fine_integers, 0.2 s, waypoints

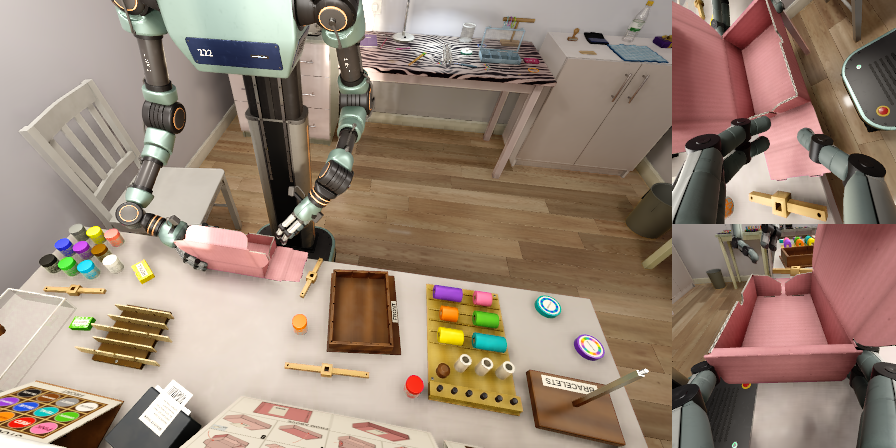R 361 -95 25, 0 90 -44, 100 0 0, 115, tips 0 -67 146, 12 65 147, -12 65 147. L 322 138 82, 31 -55 -78, -78 32 -54, 27, tips 0 22 144, 12 -21 146, -12 -22 146. Base. Camera 905 373 817, -66 -10 -74, -16 99 1
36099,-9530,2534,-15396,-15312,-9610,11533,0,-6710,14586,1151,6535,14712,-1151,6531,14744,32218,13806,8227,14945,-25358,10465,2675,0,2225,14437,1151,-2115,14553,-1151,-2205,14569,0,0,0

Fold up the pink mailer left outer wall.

36077,-9528,2559,-15394,-15310,-9617,10045,0,-4370,14934,1151,4635,15012,-1151,4797,15024,30542,15416,8130,12909,-28129,12160,3003,0,2425,14514,1152,-2307,14634,-1152,-2328,14644,5,2,1
